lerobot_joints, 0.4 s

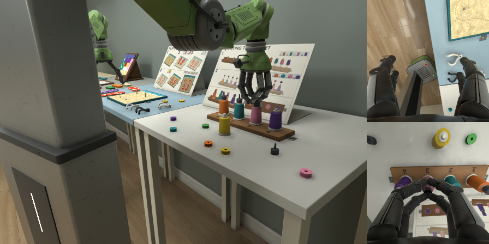R joints 3 -37 83 58 45 -128 -30, 433 -217 106, 2 0 -100, 31 95 0, 0, tips 19 -7 146, 18 6 146, -18 8 146, -18 -9 146. L joints 41 -30 82 56 127 138 -125, 360 442 136, 0 0 -100, 86 -52 0, 126, tips 18 74 147, 18 -74 147, -18 -74 147, -18 74 147. Torso joints 823. Base. Camera -327 -481 297, 77 56 -32, 57 -82 -5
{"right_j1.pos": 3.2, "right_j2.pos": -37.4, "right_j3.pos": 82.6, "right_j4.pos": 57.9, "right_j5.pos": 45.3, "right_j6.pos": -127.6, "right_j7.pos": -29.5, "right_grip.pos": 0, "right_thumb_x.pos": 18.5, "right_thumb_y.pos": -7.0, "right_thumb_z.pos": 145.8, "right_index_x.pos": 18.4, "right_index_y.pos": 6.2, "right_index_z.pos": 146.0, "right_middle_x.pos": -18.4, "right_middle_y.pos": 8.0, "right_middle_z.pos": 145.8, "right_ring_x.pos": -18.4, "right_ring_y.pos": -8.6, "right_ring_z.pos": 145.8, "left_j1.pos": 41.0, "left_j2.pos": -30.1, "left_j3.pos": 81.7, "left_j4.pos": 56.4, "left_j5.pos": 127.2, "left_j6.pos": 138.2, "left_j7.pos": -124.8, "left_grip.pos": 100, "left_thumb_x.pos": 18.4, "left_thumb_y.pos": 74.0, "left_thumb_z.pos": 146.6, "left_index_x.pos": 18.4, "left_index_y.pos": -74.1, "left_index_z.pos": 146.5, "left_middle_x.pos": -18.4, "left_middle_y.pos": -74.1, "left_middle_z.pos": 146.5, "left_ring_x.pos": -18.4, "left_ring_y.pos": 74.1, "left_ring_z.pos": 146.5, "t1.pos": 823.2, "forward.pos": 0.0, "left.pos": 0.0, "turn_left.pos": 0.0}

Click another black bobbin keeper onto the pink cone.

{"right_j1.pos": 3.2, "right_j2.pos": -36.9, "right_j3.pos": 83.0, "right_j4.pos": 56.6, "right_j5.pos": 45.8, "right_j6.pos": -128.8, "right_j7.pos": -28.8, "right_grip.pos": 5, "right_thumb_x.pos": 18.5, "right_thumb_y.pos": -13.1, "right_thumb_z.pos": 146.2, "right_index_x.pos": 18.4, "right_index_y.pos": 12.7, "right_index_z.pos": 146.5, "right_middle_x.pos": -18.4, "right_middle_y.pos": 13.2, "right_middle_z.pos": 146.3, "right_ring_x.pos": -18.4, "right_ring_y.pos": -13.1, "right_ring_z.pos": 146.3, "left_j1.pos": 41.0, "left_j2.pos": -30.2, "left_j3.pos": 81.7, "left_j4.pos": 56.5, "left_j5.pos": 127.2, "left_j6.pos": 138.2, "left_j7.pos": -124.8, "left_grip.pos": 100, "left_thumb_x.pos": 18.4, "left_thumb_y.pos": 74.0, "left_thumb_z.pos": 146.6, "left_index_x.pos": 18.4, "left_index_y.pos": -74.1, "left_index_z.pos": 146.5, "left_middle_x.pos": -18.4, "left_middle_y.pos": -74.1, "left_middle_z.pos": 146.5, "left_ring_x.pos": -18.4, "left_ring_y.pos": 74.1, "left_ring_z.pos": 146.5, "t1.pos": 823.1, "forward.pos": 0.0, "left.pos": 0.2, "turn_left.pos": 0.0}
